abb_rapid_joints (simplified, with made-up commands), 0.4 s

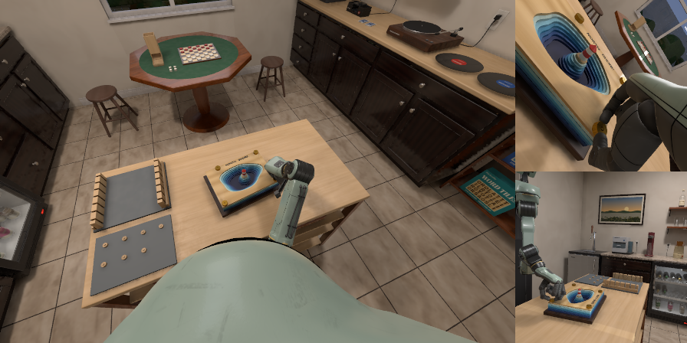R joints 29 10 110 27 -88 -56, 585 -167 64, 16 -18 -97, 86 50 4, 8, tips 21 36 129, 24 72 132, 8 54 76, -14 51 68. Torso joints 625. Base. Camera 102 -11 796, 59 -9 -80, -15 -99 0
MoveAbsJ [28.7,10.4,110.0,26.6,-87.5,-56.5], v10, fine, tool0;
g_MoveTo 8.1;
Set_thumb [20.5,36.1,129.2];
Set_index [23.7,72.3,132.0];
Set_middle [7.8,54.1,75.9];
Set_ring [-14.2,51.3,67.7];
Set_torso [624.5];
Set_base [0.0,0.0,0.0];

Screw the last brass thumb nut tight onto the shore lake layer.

MoveAbsJ [28.8,10.2,110.1,26.5,-87.4,-55.8], v10, fine, tool0;
g_MoveTo 0.0;
Set_thumb [21.3,43.0,126.3];
Set_index [24.7,65.3,129.0];
Set_middle [7.8,53.7,76.0];
Set_ring [-14.3,51.3,67.6];
